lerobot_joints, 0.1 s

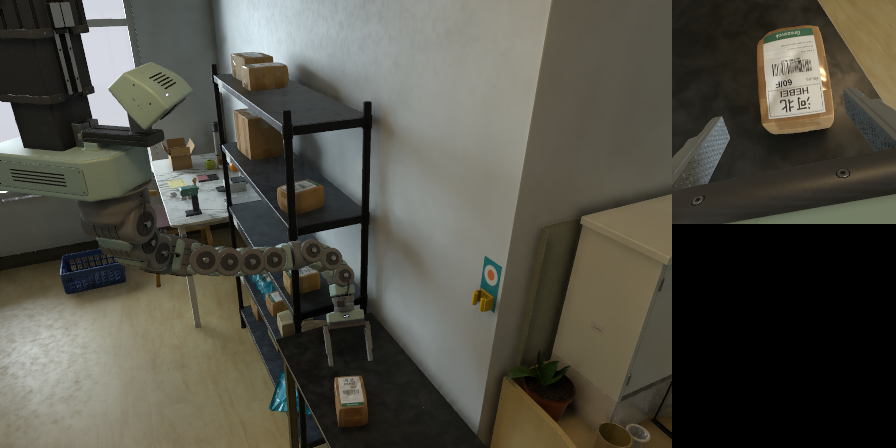R joints -89 19 27 5 -10 -32 102, 612 254 133, 28 -55 -79, -89 -45 0, 110. Torso joints 383. Base. Camera 890 -846 1145, -25 86 -44, 96 28 -1
{"j1.pos": -89.5, "j2.pos": 18.5, "j3.pos": 26.9, "j4.pos": 4.8, "j5.pos": -9.9, "j6.pos": -32.0, "j7.pos": 102.3, "grip.pos": 100, "t1.pos": 383.1, "forward.pos": 0.0, "left.pos": 0.0, "turn_left.pos": 0.0}

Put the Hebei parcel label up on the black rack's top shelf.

{"j1.pos": -87.7, "j2.pos": 18.9, "j3.pos": 26.8, "j4.pos": 4.5, "j5.pos": -10.5, "j6.pos": -32.3, "j7.pos": 103.8, "grip.pos": 100, "t1.pos": 383.1, "forward.pos": -0.1, "left.pos": -0.1, "turn_left.pos": 0.0}
